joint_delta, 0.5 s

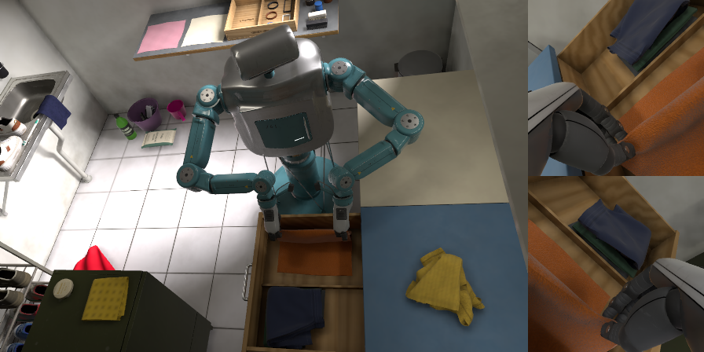R joints 80 24 -81 106 39 -92 85, 527 -63 804, -11 2 -99, 99 -13 -11, 0, tips 14 40 123, 20 56 125, 4 55 125. L joints 85 43 -85 107 48 -71 62, 557 162 804, -10 1 -99, -99 13 10, 0, tips 20 -41 123, 21 -57 125, 4 -56 124. Torso joints 205. Base. Camera 1227 186 2121, -58 -18 -79, 2 97 -24

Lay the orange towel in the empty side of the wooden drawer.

R500482491397518566452499t504517493i500488495m500495498 L493446498380528535437499t498484493i500513495m500505497 B500500500
